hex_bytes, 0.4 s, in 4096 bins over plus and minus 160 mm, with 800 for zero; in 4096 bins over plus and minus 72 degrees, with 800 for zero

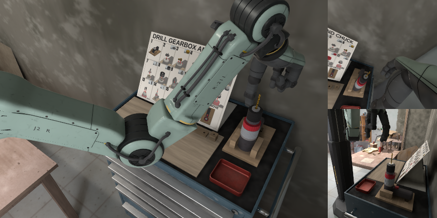R 234 381 471, -1 100 1, 83 0 56, 84, tips 20 4 149, 30 105 150, 8 108 150, -13 48 80. Base. Camera 711, -3 67 74, 100 5 0

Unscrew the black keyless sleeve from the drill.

8F192A8917F77F49CB6558008347FF7FA7F08018007D3800800800800800800800
